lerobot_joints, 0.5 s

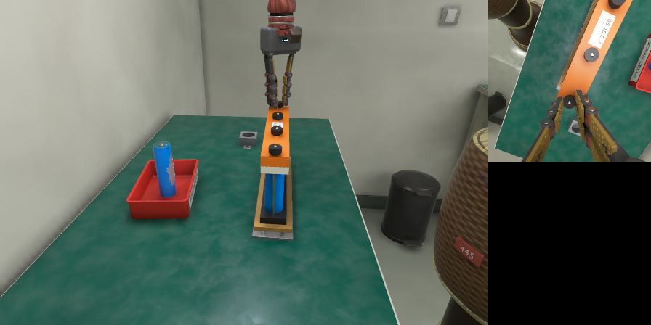R joints 47 20 25 86 0 50 37, 447 -440 199, 0 0 -100, 99 12 0, 23. Torso joints 293. Base. Camera 725 379 444, -19 -87 -45, -98 22 -1
{"j1.pos": 46.6, "j2.pos": 19.8, "j3.pos": 24.6, "j4.pos": 86.1, "j5.pos": 0.0, "j6.pos": 49.7, "j7.pos": 36.6, "grip.pos": 17, "t1.pos": 293.1, "forward.pos": 0.0, "left.pos": 0.0, "turn_left.pos": 0.0}

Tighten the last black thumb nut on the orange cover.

{"j1.pos": 46.5, "j2.pos": 19.5, "j3.pos": 25.0, "j4.pos": 86.0, "j5.pos": -0.4, "j6.pos": 49.5, "j7.pos": 101.0, "grip.pos": 11, "t1.pos": 293.1, "forward.pos": 0.0, "left.pos": 0.0, "turn_left.pos": 0.0}
